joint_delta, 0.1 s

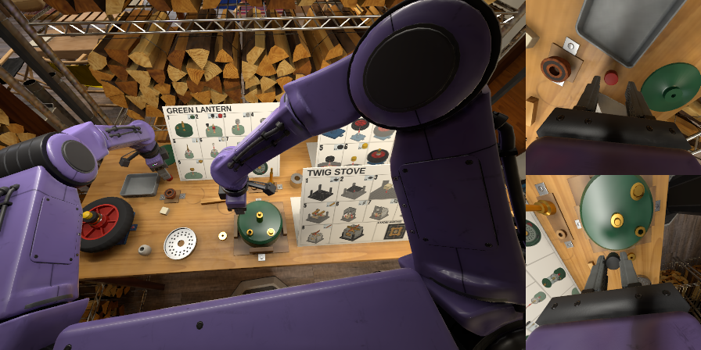R joints 139 -12 40 109 -22 -41 -8, 379 22 155, 1 0 -100, -99 10 -1, 25. L joints 102 11 6 53 4 -57 -59, 625 320 49, 0 0 -100, 95 31 0, 46. Torso joints 831. Base. Camera 120 -10 714, 54 -8 -84, -15 -99 0

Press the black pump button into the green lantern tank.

R536508531598446553463475 B500500500
